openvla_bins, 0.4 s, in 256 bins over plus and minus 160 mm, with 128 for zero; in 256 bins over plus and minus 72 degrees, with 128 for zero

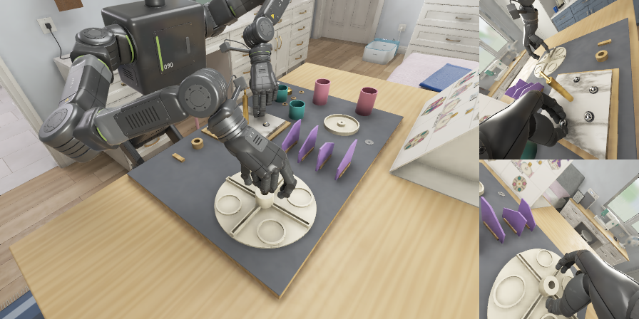R 52 52 525, 5 76 65, 91 24 -35, 58, tips 15 10 124, 24 83 126, 7 83 126, -10 41 66, -22 40 59. L 57 -152 797, 5 75 66, -8 -65 75, 11, tips 15 -33 125, 24 -61 126, 6 -59 125, -10 -43 56, -22 -42 51. Base. Camera 1341, -5 -75 -66

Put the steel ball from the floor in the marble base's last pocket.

128 128 128 128 128 128 155 128 128 128 128 128 128 128 128 128 128 128 128 128 128 128 128 125 125 128 128 128 82 128 135 127 128 122 127 128 121 128 128 130 133 128 129 132 128 128 128
